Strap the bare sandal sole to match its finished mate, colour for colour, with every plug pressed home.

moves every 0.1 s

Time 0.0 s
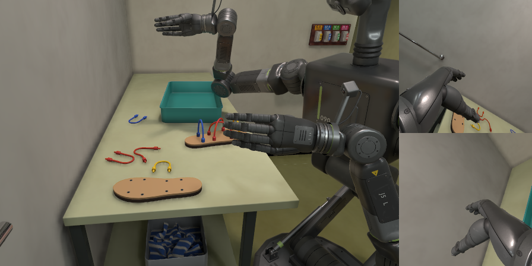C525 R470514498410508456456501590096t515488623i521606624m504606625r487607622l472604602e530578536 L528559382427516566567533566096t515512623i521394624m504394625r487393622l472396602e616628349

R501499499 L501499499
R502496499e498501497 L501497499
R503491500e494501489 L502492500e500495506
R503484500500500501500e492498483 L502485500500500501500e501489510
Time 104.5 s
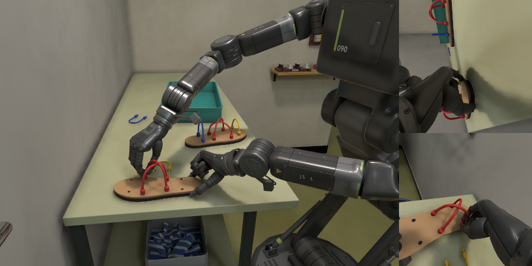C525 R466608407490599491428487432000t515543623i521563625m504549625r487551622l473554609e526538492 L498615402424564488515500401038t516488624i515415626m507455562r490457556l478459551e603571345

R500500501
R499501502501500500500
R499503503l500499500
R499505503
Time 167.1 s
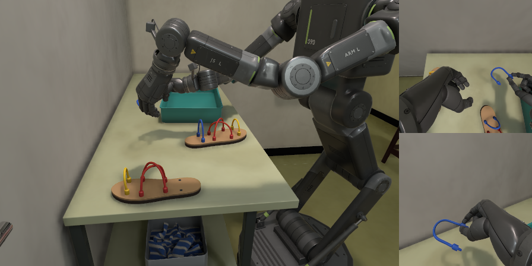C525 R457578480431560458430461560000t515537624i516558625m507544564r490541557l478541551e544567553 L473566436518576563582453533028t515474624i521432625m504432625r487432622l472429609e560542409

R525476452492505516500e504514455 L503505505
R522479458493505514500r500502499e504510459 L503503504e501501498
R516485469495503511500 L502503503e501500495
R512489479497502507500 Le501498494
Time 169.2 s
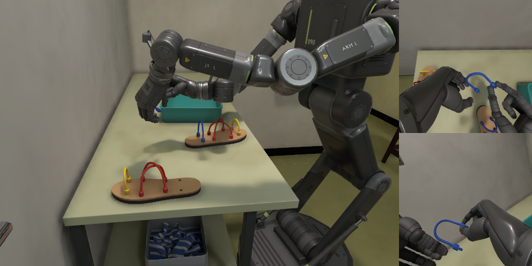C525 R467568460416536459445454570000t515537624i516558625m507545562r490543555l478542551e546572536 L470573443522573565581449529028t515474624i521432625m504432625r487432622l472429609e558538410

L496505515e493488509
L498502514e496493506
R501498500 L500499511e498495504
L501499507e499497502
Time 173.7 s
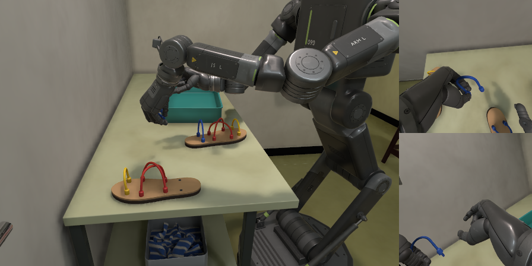C525 R478563470417536458445454570015t515525625i515568625m507542571r490539564l479538557e550575546 L474578436517584551585461536002t514463624i522446626m504445625r487452622l472450610e562538399

R504498513m500501502r500500502e501497513 L521508457482502510500
R502499507 L521509457481501510500e527515466
Rl500501501 L521509457481501510500
Rm500501501r500501501 L521509456482501510500
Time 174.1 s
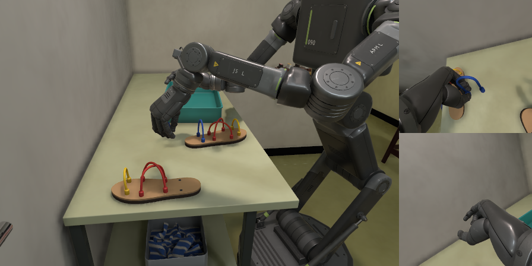C525 R478563472417536458445454570015t515525625i515568625m507543573r490540565l478539559e550574549 L482582419505596529589483542002t514463624i522446626m504445625r487452622l472450610e572543385

L521509456482502509500
Rm499501501 L521510457482502509500
L520511459482501509500
L518514464484501509500
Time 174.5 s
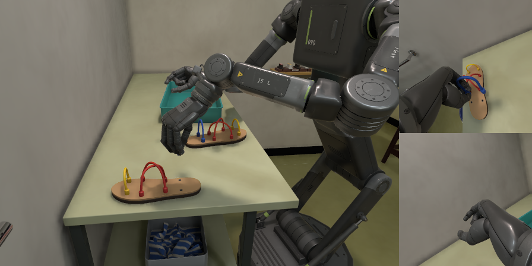C525 R478563472416536458445453570016t515525625i515568625m506543574r490540566l478539559e550574549 L489586402494600505591504542002t513463624i522446626m504445625r487452622l472450610e583546374

L515518471487501507500
L510524482491501504500e516506492
L505528490495500502500
L502529496
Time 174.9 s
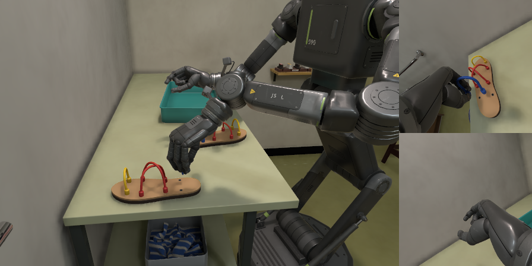C525 R478563472416536459445453570016t515525625i515568625m506543574r490540566l478539559e550574549 L492596394489599495591513540002t513463624i522446626m504445625r487452622l472450610e591549370

L501526499
L501519501
L501512501
L501505501
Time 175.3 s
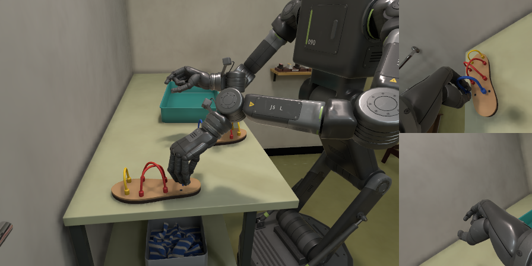C525 R478563472416536459445453570016t515525625i515568625m506543574r490540566l478539559e550574549 L492603394489599495591513540002t513463624i522446626m504445625r487452622l472450610e592552372

hold
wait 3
L500499501
L500499502
hold
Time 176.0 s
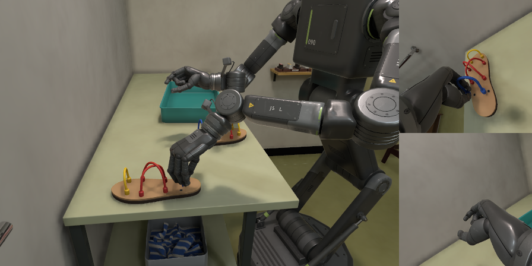C525 R478563472416536459445453570016t515525625i515568625m506543574r490540566l478539559e550574549 L492603395489599495591513540002t513463624i522446626m504445625r487452622l472450610e592553372

L500498501
hold
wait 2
L501500501501500501500
L501501501502500502500
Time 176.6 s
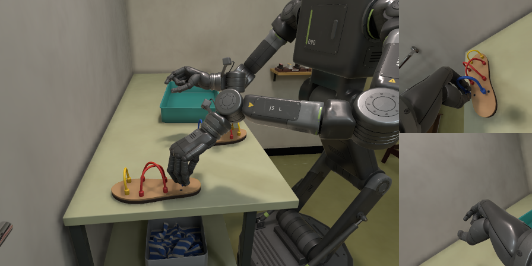C525 R478563472416536459445453570016t515525625i515568625m506543574r490540566l478539559e550574549 L492603395488599495591513540002t513463624i522446626m504445625r487452622l472450610e591553372

L501503500503500504500
L500504500504500505500
L500505500504500505500
L501505500504500504500
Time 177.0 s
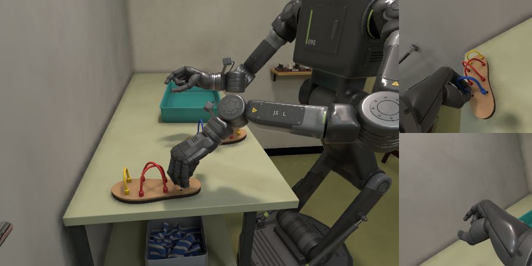C525 R478563472416536459445453570016t515525625i515568625m506543574r490540566l478539559e550574549 L491605395483599500590516541002t513463624i522446626m504445625r487452622l472450610e594554372

L501505499503500503500
L501504500
L500503500500500501500
L500502501
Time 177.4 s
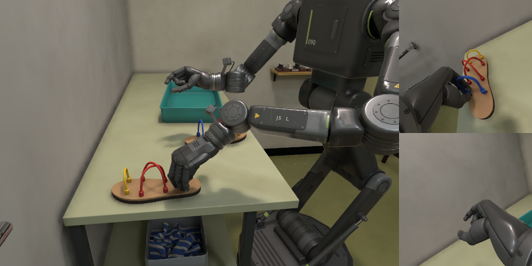C525 R478563472416536459445453570016t515525625i515568625m506543574r490540566l478539559e550574549 L491607395480598502589517541002t513463624i522446626m504445625r487452622l472450610e595556372

hold
hold
hold
hold
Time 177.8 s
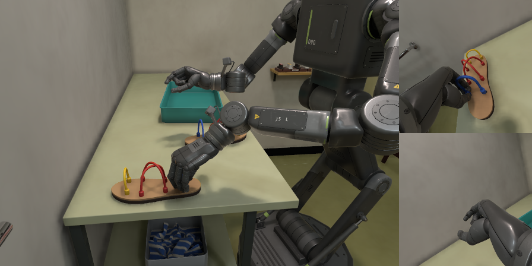C525 R478563472416536459445453570016t515525625i515568625m506543574r490540566l478539559e550574549 L491607395480598502589518541002t513463624i522446626m504445625r487452622l472450610e595556372

hold
hold
L501500501
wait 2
L501501500
L501503500
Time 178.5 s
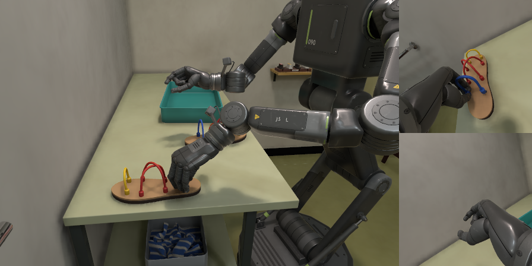C525 R478563472416536459445453570016t515525625i515568625m506543574r490540566l478539559e550574549 L491608395480598502589518541002t513463624i522446626m504445625r487452622l472450610e596556372

L502506500
L502507500500500499500
L503509499
L503511499
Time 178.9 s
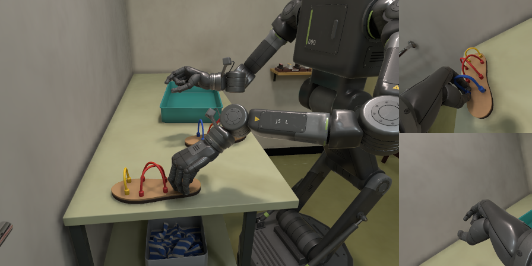C525 R478563472416536459445453570016t515525625i515568625m506543574r490540566l478539559e550574549 L491610395480598502589517541002t513463624i522446626m504445625r487452622l472450610e596557373

L503512499
L504514499500499498500
L504515498
L503515498
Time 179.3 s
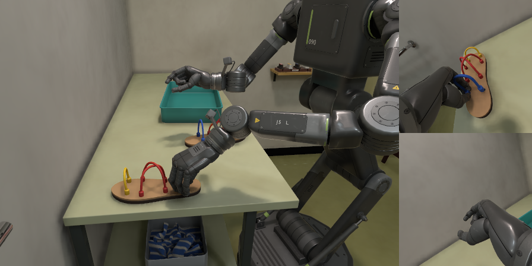C525 R479563473416536458445453570016t515525625i515568625m506543574r490540566l478539559e550574549 L491610395480598502589518542002t513462623i522445627m504445625r487452622l472450610e596557373

L502512499500500498500
L502508499500500499500e500499499
L501504499
L501501500500500500500
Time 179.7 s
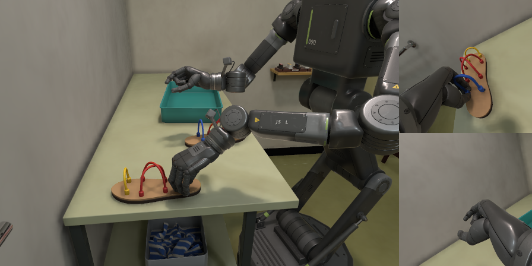C525 R478563472416536459445453570016t515525625i515568625m506543574r490540566l478539559e550574549 L491610395480598502589517541002t513462624i522445627m504445625r487452622l472450610e595556373

L501501500
hold
hold
L501499500
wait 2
